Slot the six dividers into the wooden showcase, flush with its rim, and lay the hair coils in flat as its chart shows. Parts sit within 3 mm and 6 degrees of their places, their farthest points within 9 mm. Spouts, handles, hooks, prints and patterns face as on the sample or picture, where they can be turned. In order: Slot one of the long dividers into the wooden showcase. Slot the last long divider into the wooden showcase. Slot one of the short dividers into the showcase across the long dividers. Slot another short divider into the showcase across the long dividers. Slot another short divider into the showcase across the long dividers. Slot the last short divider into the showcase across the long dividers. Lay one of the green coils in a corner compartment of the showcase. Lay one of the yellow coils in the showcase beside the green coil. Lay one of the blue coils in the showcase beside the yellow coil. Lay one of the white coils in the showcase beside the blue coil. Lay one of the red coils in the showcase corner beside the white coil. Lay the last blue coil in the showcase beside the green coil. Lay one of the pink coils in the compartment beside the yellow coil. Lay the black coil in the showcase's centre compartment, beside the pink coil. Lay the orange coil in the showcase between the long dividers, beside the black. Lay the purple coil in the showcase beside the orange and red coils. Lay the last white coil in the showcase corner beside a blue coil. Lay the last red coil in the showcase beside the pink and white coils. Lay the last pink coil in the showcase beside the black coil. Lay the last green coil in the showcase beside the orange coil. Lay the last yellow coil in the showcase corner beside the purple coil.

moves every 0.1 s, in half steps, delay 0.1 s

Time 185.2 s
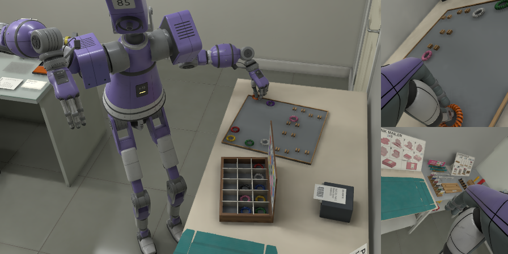C540 R399709522500600500543500410096t515488623i521606624m504606625r487607622e334683591 L561842711500600500437500578000t515463624i516444625m507456569r490459561e477788719

L502488499m500500499
hold
L500500500
L500496500
L503472496
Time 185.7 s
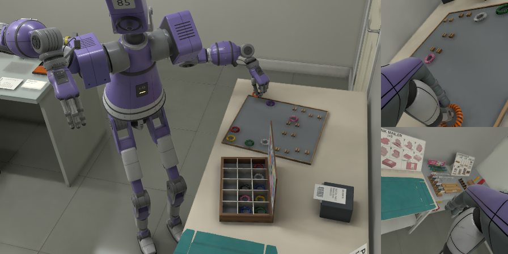C540 R399709522500600500543500410096t515488623i521606624m504606625r487607622e334683591 L561840711500600500437500578000t515463624i516444625m507456568r490459561e476787721

L506446490
L519430471
L533428448
L548442425
L556464410
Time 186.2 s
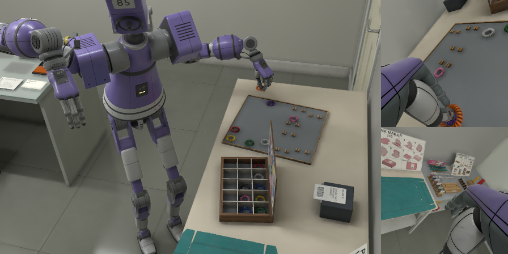C540 R399709522500600500543500410096t515488623i521606624m504606625r487607622e334683591 L566824703500600500437500577000t515463624i516444625m507456568r490459561e479784723

L560484404
L560492399e570512470
L549498400500500500500e563516465
L537498393
L515500390499500498500
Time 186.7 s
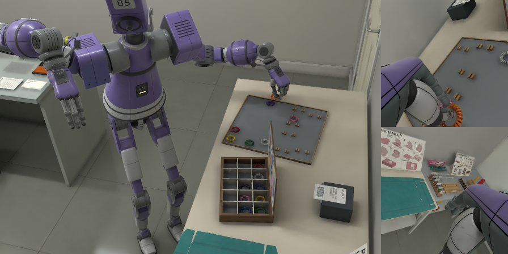C540 R399710522500600500543500410096t515488623i521606624m504606625r487607622e334684591 L580821676500600500437499578000t515463624i516444625m507456568r490459561e496785717

L493498390496500497500
L469500395494500496500
L452500401493500495500
L436502406491500495500
L426500412491500495500
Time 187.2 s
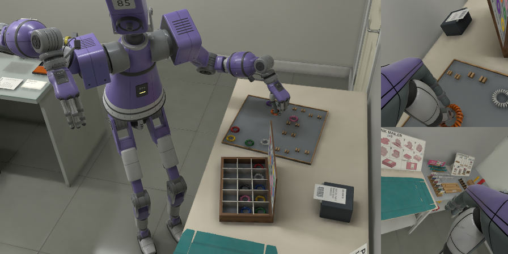C540 R399709522500600500543500410096t515488623i521606624m504606625r487607622e334684591 L573821648503600497437504577000t515463624i516444625m507456568r490459561e500791710

L422500418491500495500e455534471
L422500418491500495500e454534465
L425500414492500497500e457534458
L427500409492500497500
L436502409491500495500
